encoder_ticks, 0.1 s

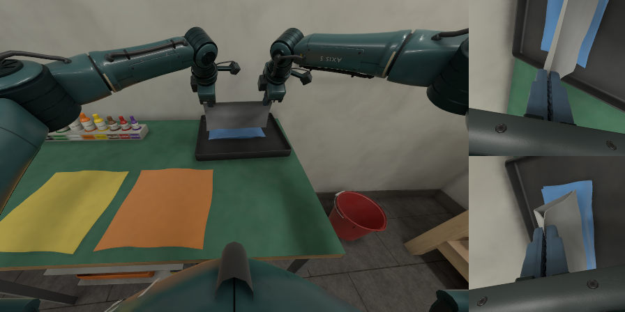R joints 113 20 -110 69 -90 63 -44, 671 -116 174, 56 4 -83, -83 -7 -56, 2. L joints 104 17 -92 69 74 -78 -32, 655 85 174, 55 4 -83, -83 -6 -55, 2. Torso joints 264. Base. Head 0 41. Camera 113 0 399, 75 0 -66, 0 -100 0
3336,2279,797,2829,1028,2761,1544,2,3229,2241,999,2833,2886,1162,1682,2,264,0,0,2048,2048,2519

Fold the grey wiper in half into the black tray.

3311,2257,793,2779,997,2713,1539,0,3224,2230,973,2797,2855,1218,1679,0,264,0,0,2048,2049,2519
